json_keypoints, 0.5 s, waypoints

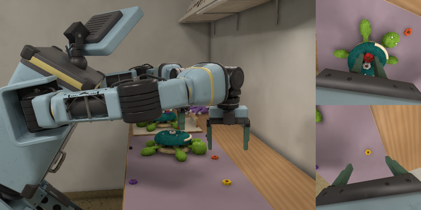R 624 -267 138, 1 -1 -100, 98 -21 1, 96. L 532 67 115, -1 -1 -100, 8 -100 0, 29. Base. Camera 353 -1102 440, 7 98 -19, 100 -8 -3
{"right": {"points": [623.5, -266.7, 257.7, 567.8, -255.0, 137.2, 680.8, -279.9, 138.2]}, "left": {"points": [533.4, 68.1, 234.8, 534.4, 43.1, 114.9, 530.3, 91.8, 114.7]}, "base": [0.0, 0.0, 0.000]}

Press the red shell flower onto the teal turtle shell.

{"right": {"points": [623.4, -266.7, 257.8, 567.7, -255.0, 137.3, 680.7, -279.9, 138.3]}, "left": {"points": [534.8, 68.7, 213.6, 534.8, 58.1, 93.6, 533.1, 78.0, 93.5]}}
